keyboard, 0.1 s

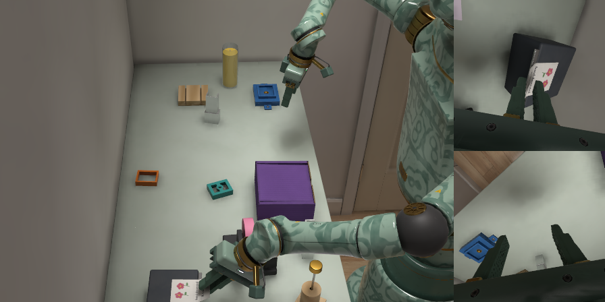R 182 1008 1411, -16 99 5, -36 -1 -93, 62. L -38 1074 798, -65 76 0, -76 -65 -1, 12. Base. Camera 1170, 0 65 76, 100 0 0

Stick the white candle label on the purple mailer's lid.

L> x12
